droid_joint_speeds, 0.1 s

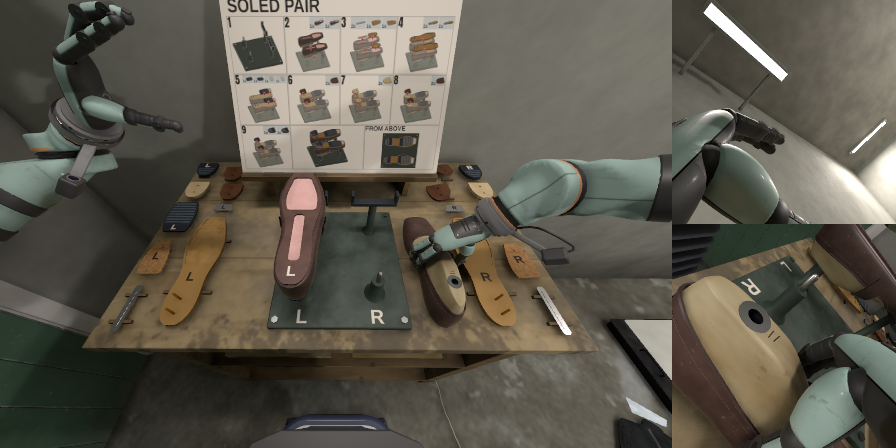R joints 129 84 -124 118 -50 44 101, 459 -194 38, 0 0 -100, 0 100 0, 61, tips 13 3 105, 18 74 106, 4 78 106. L joints 58 77 -29 98 11 70 61, 513 204 330, -1 -100 0, 0 0 -100, 81, tips 13 10 103, 18 -89 104, 4 -90 105. Torso joints 121. Base. Head 0 33. Camera 238 1 417, 64 0 -77, 0 -100 0

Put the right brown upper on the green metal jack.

[0.00, 0.00, 0.00, 0.00, 0.00, 0.00, 0.00, 0.34, 0.005, 0.106, -0.005, 0.000, -0.046, -0.005, 0.000, -0.042, -0.005, 0.00, 0.00, 0.00, 0.00, 0.00, 0.00, 0.00, 0.00, 0.000, 0.000, 0.000, 0.000, 0.000, 0.000, 0.000, 0.000, 0.000, 0.000, 0.000, 0.000, 0.00, 0.00, 0.00]
